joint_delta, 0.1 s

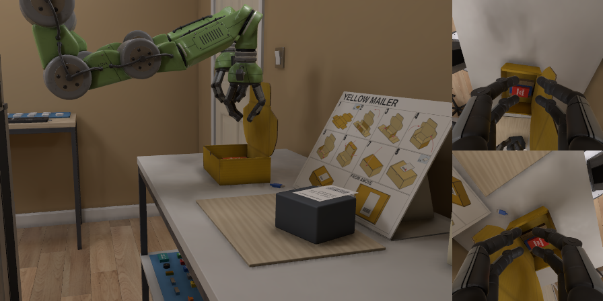R joints -7 12 80 23 66 -149 -82, 579 -118 976, 2 8 -100, -88 47 2, 16, tips 18 -17 144, 18 15 144, -18 15 144, -18 -15 144. L joints -2 29 72 12 68 -148 -110, 616 146 1006, -1 -12 -99, 100 7 -2, 28, tips 19 22 146, 18 -22 146, -18 -22 146, -18 22 147. Torso joints 668. Base. Camera 159 -1356 1123, 28 94 -18, 96 -28 0

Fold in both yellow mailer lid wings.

R540556482477568439358506t500495502i500507503m500507503r500493503 L507578406508495522451499t500500500i500499500m500500500r500499499 B500500500
